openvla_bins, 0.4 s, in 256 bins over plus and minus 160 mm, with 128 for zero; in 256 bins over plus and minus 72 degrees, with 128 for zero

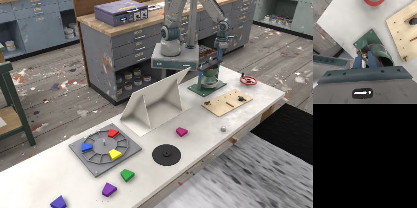R 425 -315 1751, 0 81 59, 14 58 -80, 17. Base. Camera 952, 0 -82 -58

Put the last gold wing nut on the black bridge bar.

128 128 128 128 128 128 127 128 128 128
